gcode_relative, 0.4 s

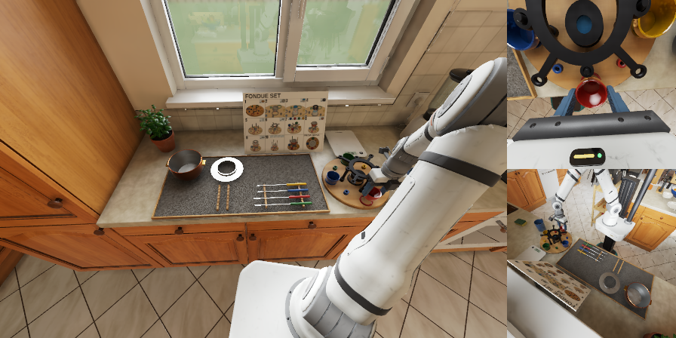R 471 -254 81, 0 0 -100, 17 -98 0, 57. Base. Camera 2 160 687, 66 9 -75, 13 -99 0

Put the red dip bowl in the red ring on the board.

G91 G1 X-0.6 Y0.0 Z-7.5 A0.0 B-0.2 C0.0 S46.7
